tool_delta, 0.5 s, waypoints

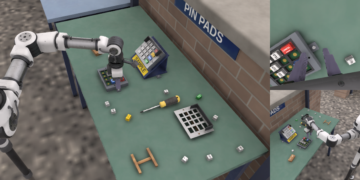R -75 857 839, 1 100 1, 9 0 -100, 34. Base. Camera 913, 1 73 68, 100 -1 0

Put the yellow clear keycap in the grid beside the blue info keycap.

R532651505499500557500
